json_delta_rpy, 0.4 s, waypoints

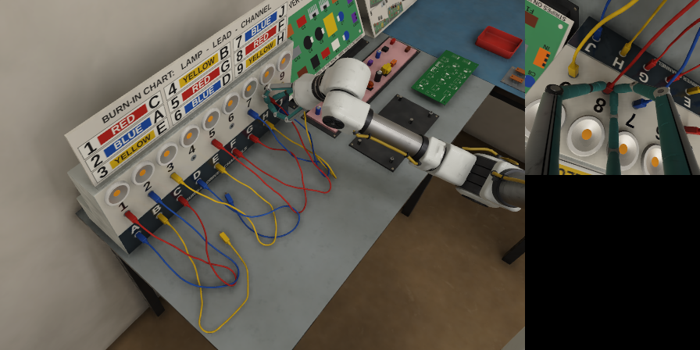R 702 -415 156, 72 -9 -69, 13 99 1, 10, tips 0 -19 199, 7 5 197, -4 5 197. Base. Camera 266 264 957, 32 -48 -82, -82 -57 1

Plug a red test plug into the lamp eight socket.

{"arm": {"position": {"x": -47.5, "y": 47.0, "z": 23.7}, "rotation": {"roll": 1.6, "pitch": 5.9, "yaw": -3.7}, "grip": 0.10, "thumb": {"thumb_x": 0.0, "thumb_y": -0.7, "thumb_z": -0.2}, "index": {"index_x": 5.6, "index_y": 2.9, "index_z": 1.5}, "middle": {"middle_x": -7.5, "middle_y": 2.9, "middle_z": 1.5}}, "base": {"forward": 0.1, "left": 0.0, "turn_left": 0.0}}
